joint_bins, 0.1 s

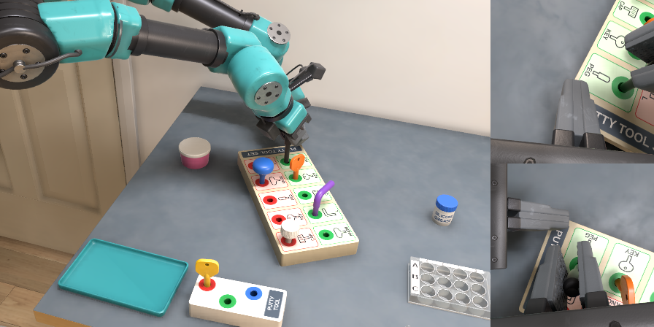R joints -23 74 45 -6 37 157, 866 118 97, 40 41 -82, 72 -70 0, 14. L joints 3 67 47 42 43 91, 888 169 52, 48 -66 -58, -81 -59 0, 0. Camera 763 -773 673, 1 80 -59, 100 1 4

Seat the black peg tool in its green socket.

128 129 129 128 127 128 0 128 128 128 128 128 128 0
